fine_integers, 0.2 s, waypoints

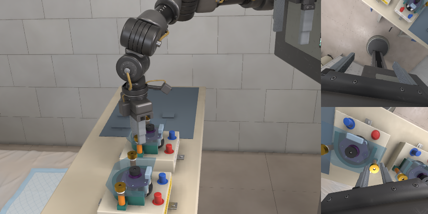R 603 2 107, 0 0 -100, -29 96 0, 31. L 256 142 403, 0 0 -100, 0 -100 0, 110. Base. Camera 684 932 623, -14 -90 -42, -98 18 -4
60311,215,10733,-4665,31031,-31,3056,25568,14202,40290,31413,-4,-12,11000,0,0,0

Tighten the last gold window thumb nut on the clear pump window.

60272,184,10766,-12032,28979,-16,3056,25572,14207,40285,31413,-3,-6,11000,-4,-1,-2
